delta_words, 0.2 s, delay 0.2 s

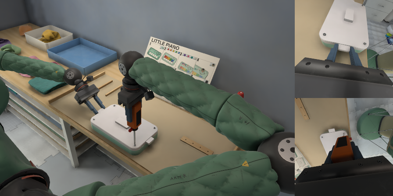R -43 585 691, 0 100 -1, -58 0 -81, 42. L -225 749 923, 64 57 -52, -63 0 -78, 36. Camera 802, 1 59 81, 100 -1 0

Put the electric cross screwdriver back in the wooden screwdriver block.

R up 20 ccw 4 close 10 L right 0 tipaway 0 close 10
